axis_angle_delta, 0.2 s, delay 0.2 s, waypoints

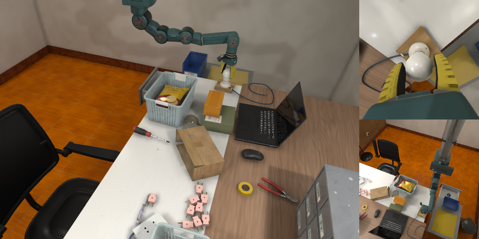R 581 -75 536, 0 0 -100, -79 62 0, 67. Base. Camera 495 -1613 1439, -10 75 -66, 98 17 4

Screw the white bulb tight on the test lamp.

position: 0.0 0.0 0.1; rotation: 0.00 0.00 1.00 14.5; gripper: 6.7
base: 0.0 0.0 0.0
